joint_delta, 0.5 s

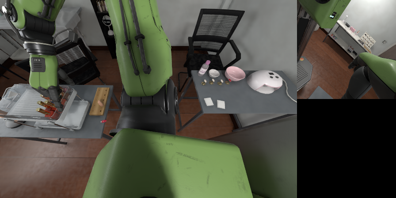R joints -19 137 117 53 64, 387 -213 1077, 9 11 -99, -23 97 8, 71, tips 15 -12 123, 15 106 124, 6 43 74, -10 40 66. Torso joints 649. Base. Head -82 60. Camera 59 -66 1387, 7 -49 -87, -99 -14 0

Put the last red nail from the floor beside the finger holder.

R445348464553469467t500522501i500473502m500500500r500500501 B500500500 E501500
